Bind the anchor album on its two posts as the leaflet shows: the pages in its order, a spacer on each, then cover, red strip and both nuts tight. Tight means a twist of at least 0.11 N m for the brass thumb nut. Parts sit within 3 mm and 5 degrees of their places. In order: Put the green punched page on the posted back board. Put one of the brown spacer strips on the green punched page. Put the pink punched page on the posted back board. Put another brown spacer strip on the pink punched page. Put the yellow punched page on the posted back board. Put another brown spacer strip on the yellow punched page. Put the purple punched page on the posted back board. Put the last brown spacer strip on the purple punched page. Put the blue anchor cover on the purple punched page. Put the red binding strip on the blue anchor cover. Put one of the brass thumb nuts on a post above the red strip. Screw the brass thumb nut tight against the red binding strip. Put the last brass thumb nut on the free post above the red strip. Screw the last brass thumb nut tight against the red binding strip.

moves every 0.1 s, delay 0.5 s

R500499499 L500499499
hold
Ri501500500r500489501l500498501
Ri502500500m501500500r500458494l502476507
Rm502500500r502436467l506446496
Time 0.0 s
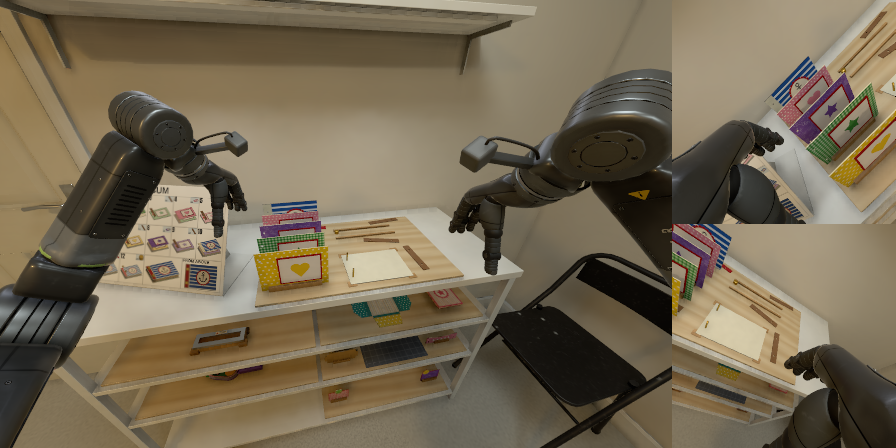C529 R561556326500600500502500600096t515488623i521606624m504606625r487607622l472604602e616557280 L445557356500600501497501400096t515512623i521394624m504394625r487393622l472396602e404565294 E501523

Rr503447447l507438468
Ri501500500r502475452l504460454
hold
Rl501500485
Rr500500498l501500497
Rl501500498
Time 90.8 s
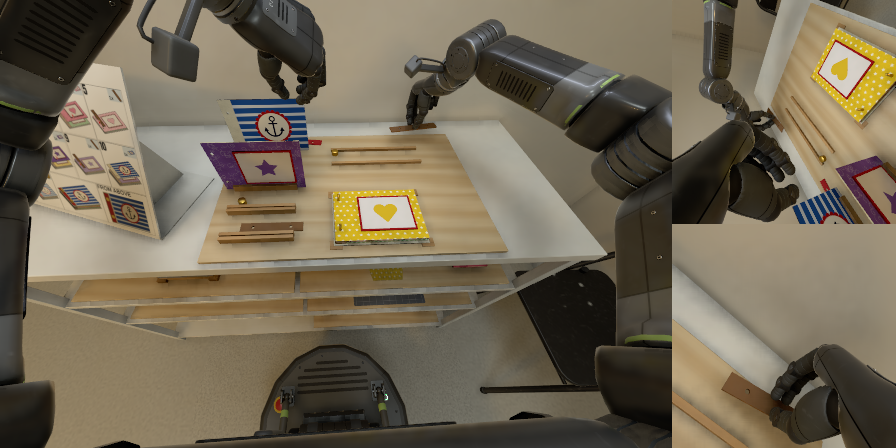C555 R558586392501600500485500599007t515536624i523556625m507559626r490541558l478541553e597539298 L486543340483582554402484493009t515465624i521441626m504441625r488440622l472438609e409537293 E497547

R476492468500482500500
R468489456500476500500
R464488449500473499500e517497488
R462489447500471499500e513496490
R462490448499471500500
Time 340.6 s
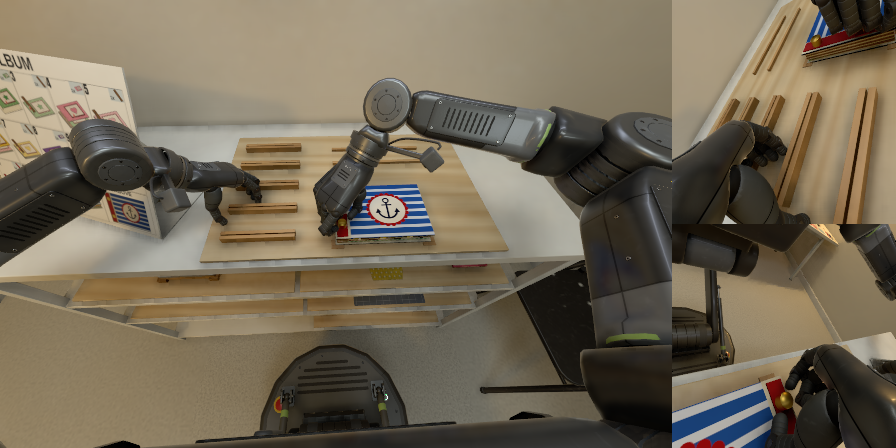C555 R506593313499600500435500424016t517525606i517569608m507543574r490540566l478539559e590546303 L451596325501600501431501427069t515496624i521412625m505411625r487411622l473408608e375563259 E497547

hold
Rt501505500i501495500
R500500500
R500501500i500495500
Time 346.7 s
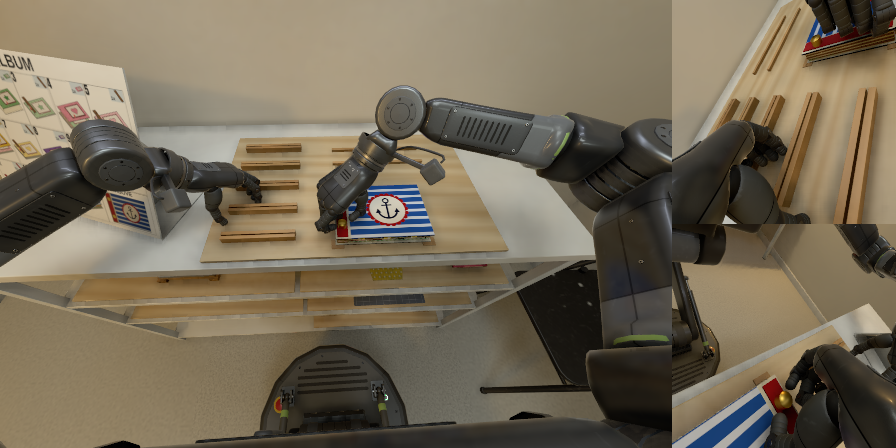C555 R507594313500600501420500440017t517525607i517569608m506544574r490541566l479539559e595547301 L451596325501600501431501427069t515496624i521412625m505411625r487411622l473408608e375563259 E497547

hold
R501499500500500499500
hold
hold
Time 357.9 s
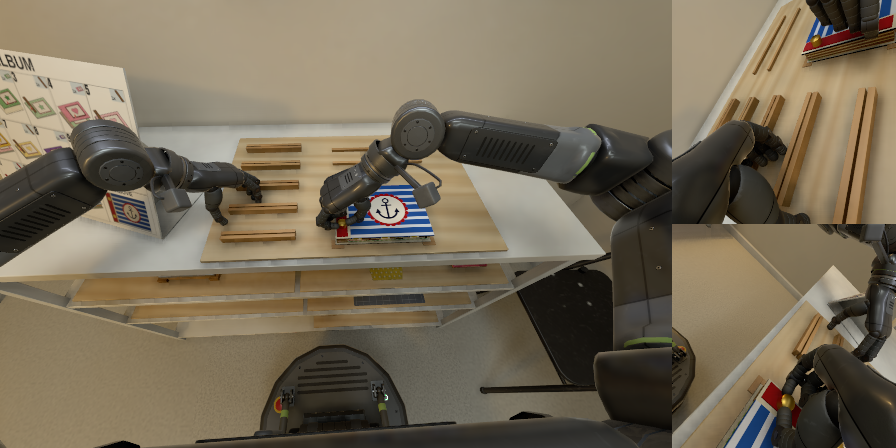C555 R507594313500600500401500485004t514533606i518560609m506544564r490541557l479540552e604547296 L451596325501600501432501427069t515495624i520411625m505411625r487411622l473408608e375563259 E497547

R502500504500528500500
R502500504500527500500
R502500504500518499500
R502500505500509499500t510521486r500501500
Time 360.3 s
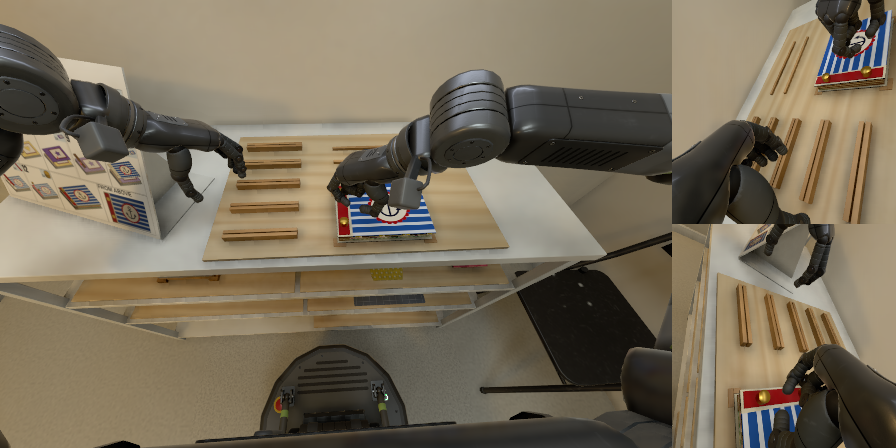C555 R515578313500600500415499552011t516528607i518564609m506544564r490542557l478541551e611533289 L451569319501600501431501427069t515495624i521411625m504411625r487410622l473408608e376555262 E497547

R542478501500497499500l500501503
R532483502m500500501r500500501
R517491501l501500501
hold
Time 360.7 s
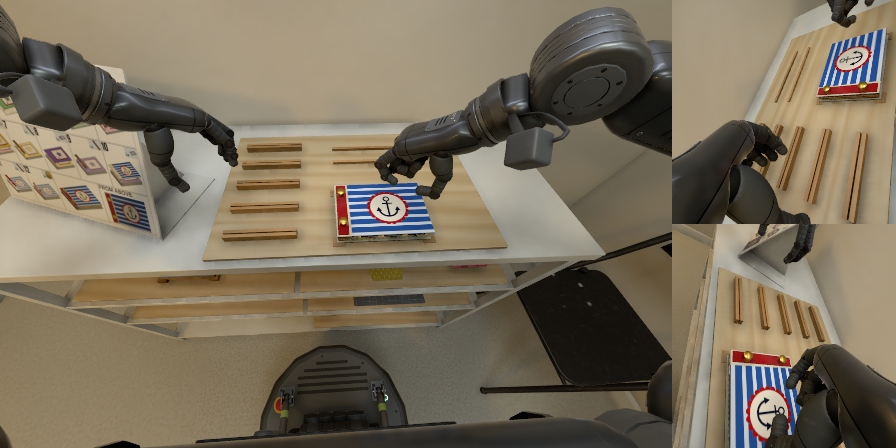C555 R536568314500600500413500549018t517524606i517570608m506544572r490541564l478539556e625535273 L451562317501600501431501427069t515495624i521411625m504411625r487411622l473408608e376551264 E497547

R500499499l501499500
hold
Rl500499501
hold
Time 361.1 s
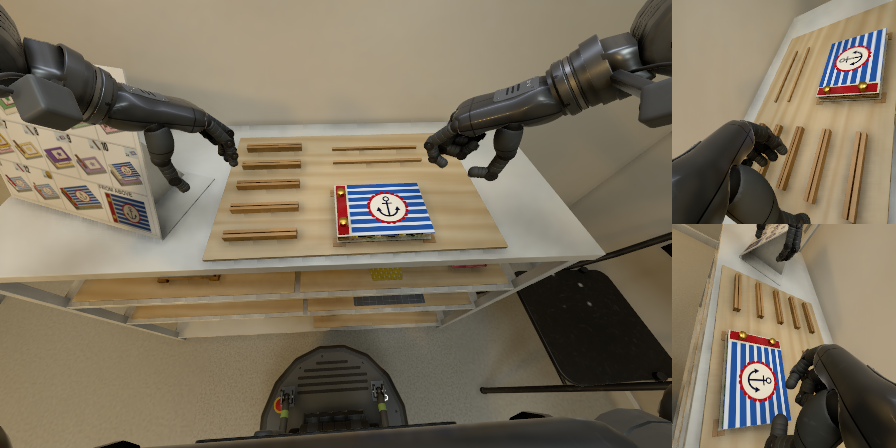C555 R552560315500600501411500546018t517524606i517570608m506544574r490540566l478540559e631537263 L451562317501600501431501427069t515495624i521411625m504411625r487411622l473408608e376551264 E497547

hold
R499499499 L498499499
hold
hold
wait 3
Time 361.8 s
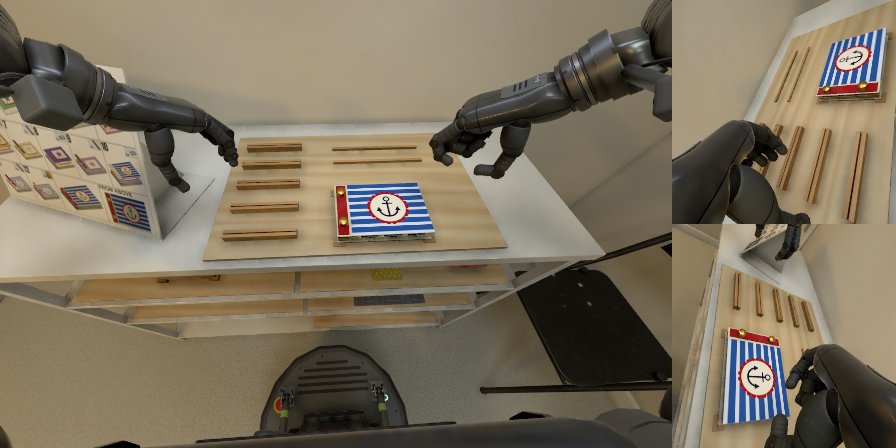C555 R553559315500600500411500546018t517524606i517570608m506543574r490540566l479539560e632538262 L451562317501600501431501427069t515495624i521411625m504411625r487411622l473408608e376551264 E497547

hold
hold
hold
hold
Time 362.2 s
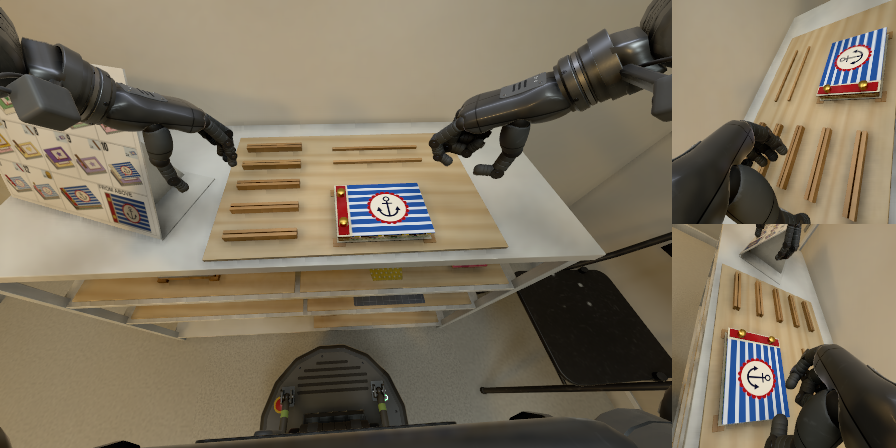C555 R553559315500600500411500546018t517524606i517570608m506543574r490540566l478539560e632537262 L451562317501600501431501427069t515495624i521411625m504411625r487411622l473408608e376552264 E497547

hold
hold
hold
hold
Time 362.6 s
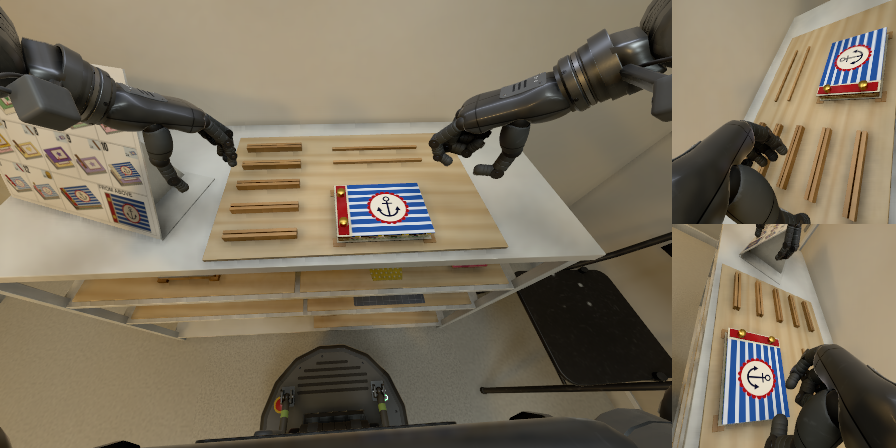C555 R553559315500600500411500546018t517524606i517570608m506543574r490540566l478539560e632537262 L451562317501600501431501427069t515495624i521411625m504411625r487411622l473408608e376552264 E497547

hold
hold
hold
hold
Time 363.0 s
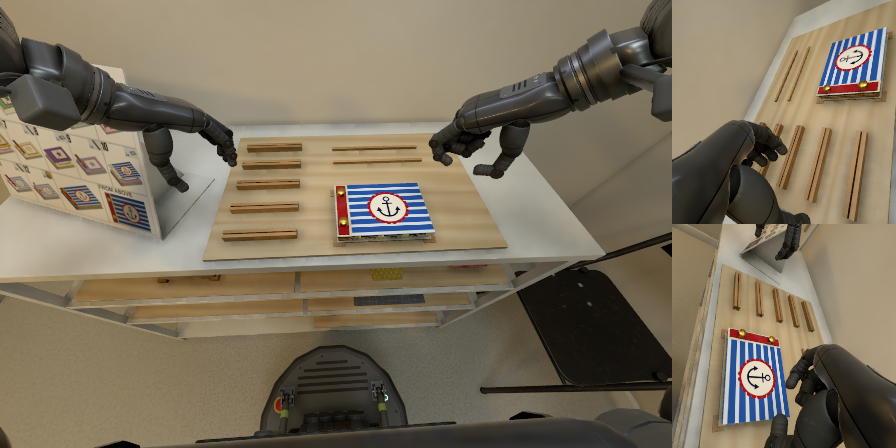C555 R553559315500600500411500546018t517524606i517570608m506543574r490540566l478539560e632537262 L451562317501600501431501427069t515495624i521411625m504411625r487411622l473408608e376552264 E497547

done
